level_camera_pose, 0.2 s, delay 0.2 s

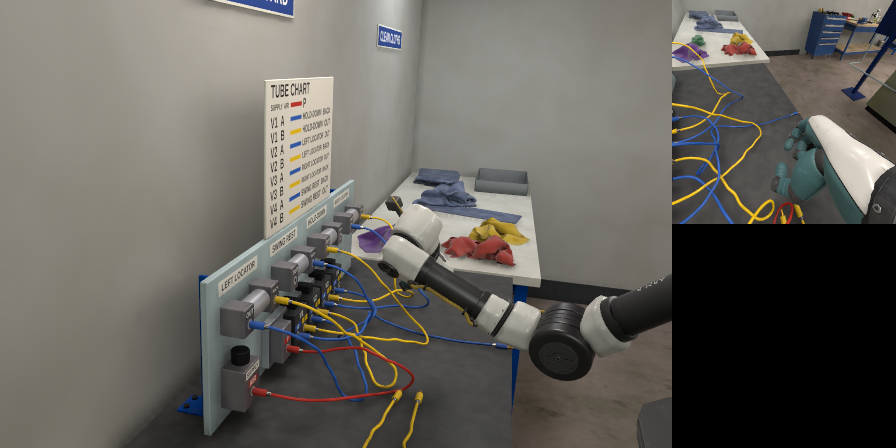R 184 456 1169, -29 88 38, 85 6 52, 10, tips 17 29 107, 18 65 108, 7 44 74, -10 40 66, -22 39 59. Base. Camera 1510, 1 26 96, 100 -3 0
R546614542471588538585506552010t500500500i500500500m500500500r500500500l500500500 B500500500

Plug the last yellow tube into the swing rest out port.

R546614542471588538585506552011i499500500m500500499 B504527486
